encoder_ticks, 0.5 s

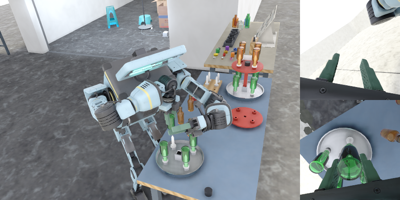R joints 142 12 -82 106 110 -96 76, 389 15 209, 2 1 -100, -35 94 0, 41. L joints 110 10 -52 66 -40 56 -114, 594 -101 336, -16 -98 10, -65 3 -76, 44. Torso joints 308. Base. Camera 1263 -502 995, -76 36 -54, 49 87 -11
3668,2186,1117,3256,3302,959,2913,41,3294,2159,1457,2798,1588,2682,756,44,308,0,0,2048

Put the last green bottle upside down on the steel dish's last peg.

3665,2180,1115,3252,3302,958,2912,32,3294,2159,1457,2798,1588,2682,756,44,308,0,0,2048
